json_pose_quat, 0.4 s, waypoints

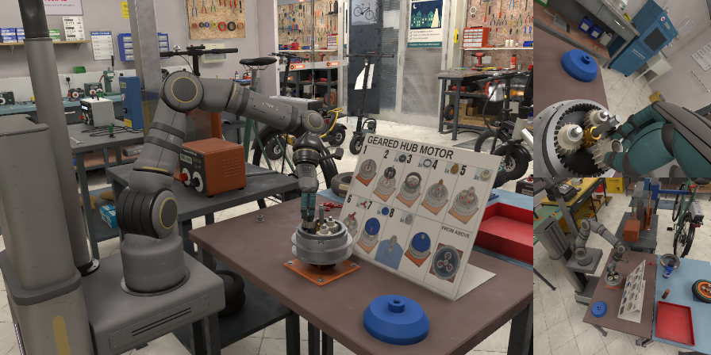R 388 -140 132, -3 -1 -100, -73 -68 3, 11, tips 13 26 104, 18 51 106, 3 49 104. Base. Camera -260 -860 520, 57 77 -29, 80 -60 -4
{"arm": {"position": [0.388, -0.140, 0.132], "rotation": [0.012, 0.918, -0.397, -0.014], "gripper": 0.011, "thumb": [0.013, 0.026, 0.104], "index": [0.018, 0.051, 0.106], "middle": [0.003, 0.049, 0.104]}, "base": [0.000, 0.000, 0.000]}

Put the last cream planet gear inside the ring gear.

{"arm": {"position": [0.388, -0.139, 0.108], "rotation": [0.011, 0.918, -0.397, -0.013], "gripper": 0.000, "thumb": [0.014, 0.033, 0.103], "index": [0.017, 0.044, 0.104], "middle": [0.003, 0.048, 0.105]}, "base": [0.000, 0.000, 0.001]}
